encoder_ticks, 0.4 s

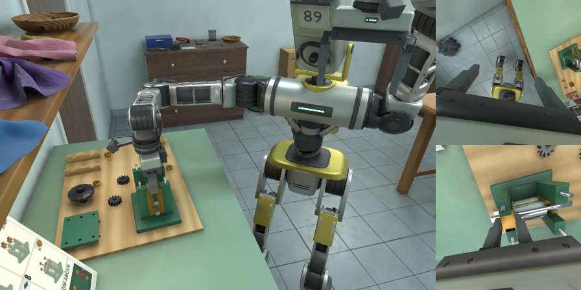R joints 86 66 -75 99 -90 100 -100, 438 -352 960, 0 1 -100, -74 -67 -1, 26. L joints 160 4 -139 55 -17 111 -148, 392 94 1305, 0 0 -100, 0 -100 0, 110. Torso joints 366. Base. Camera 969 80 1486, -78 -35 -51, -40 91 0
3022,2803,1192,3171,1026,3191,907,26,3868,2092,463,2679,1856,3306,365,110,366,0,0,2048

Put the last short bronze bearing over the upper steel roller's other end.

3023,2801,1192,3171,1026,3193,908,41,3868,2092,463,2679,1856,3306,365,110,366,0,0,2048
